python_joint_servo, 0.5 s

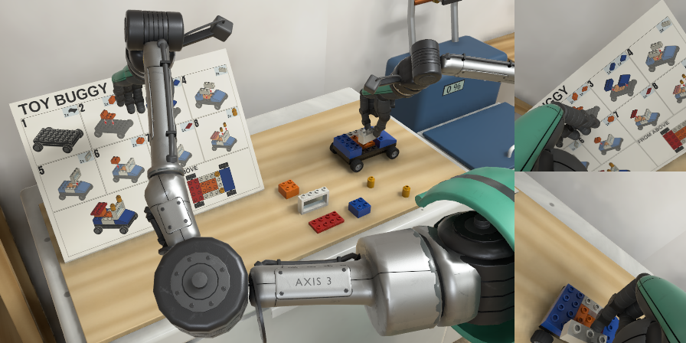R joints 80 32 -71 103 44 -87 65, 555 -53 108, 0 0 -100, 100 -2 0, 2, tips 15 34 124, 18 58 125, 7 44 66, -9 41 58, -21 40 53. L joints 87 71 -49 93 76 -86 17, 541 407 284, 0 0 -100, -100 0 0, 96, tips 15 12 123, 21 -106 124, 4 -106 125, -13 -107 122, -28 -104 102. Torso joints 243. Base. Camera -209 610 759, 71 -36 -61, -47 -88 -3
right.servo_j([1.391, 0.559, -1.243, 1.799, 0.759, -1.519, 1.142])
right.gripper.move(0.002)
right.move_thumb(0.015, 0.034, 0.124)
right.move_index(0.018, 0.058, 0.125)
right.move_middle(0.007, 0.044, 0.066)
right.move_ring(-0.009, 0.041, 0.058)
right.move_little(-0.021, 0.040, 0.053)
left.servo_j([1.518, 1.245, -0.856, 1.623, 1.332, -1.501, 0.296])
left.gripper.move(0.096)
left.move_thumb(0.015, 0.012, 0.123)
left.move_index(0.021, -0.106, 0.124)
left.move_middle(0.004, -0.106, 0.125)
left.move_ring(-0.013, -0.107, 0.122)
left.move_little(-0.028, -0.104, 0.102)
torso.move(0.243)
base.move(0.000, 0.000, 0.000)

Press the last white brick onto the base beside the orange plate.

right.servo_j([1.367, 0.590, -1.241, 1.779, 0.752, -1.467, 1.104])
right.gripper.move(0.000)
right.move_thumb(0.021, 0.057, 0.115)
right.move_index(0.020, 0.034, 0.114)
right.move_middle(0.007, 0.045, 0.062)
right.move_ring(-0.010, 0.043, 0.055)
right.move_little(-0.022, 0.042, 0.050)
